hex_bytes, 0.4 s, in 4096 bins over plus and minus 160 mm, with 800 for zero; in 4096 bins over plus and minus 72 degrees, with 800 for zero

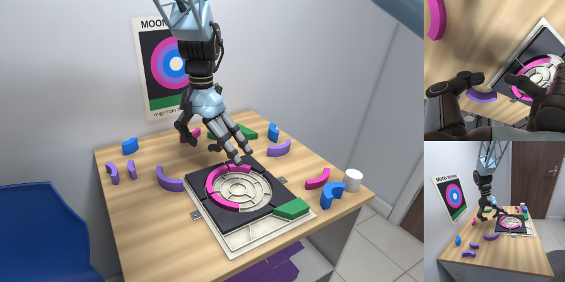R -29 406 590, 0 100 -6, 85 -3 -52, 37, tips 0 -31 158, 30 124 158, 0 29 160, -30 124 157. Base. Camera 470, 0 55 84, 100 1 0

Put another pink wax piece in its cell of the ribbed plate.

B0546A7C282C835936C15800800800800800800800800800800800800800800800
